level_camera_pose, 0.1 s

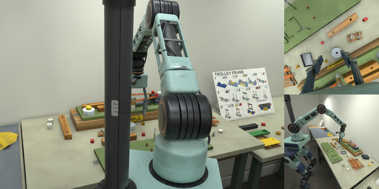R -10 525 1191, 0 100 -1, -99 0 -12, 73. Base. Camera 627, 1 35 94, 100 -4 0
R498631548500600499401500488073 B500500500

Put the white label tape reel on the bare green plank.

R492637551500600500401500487073
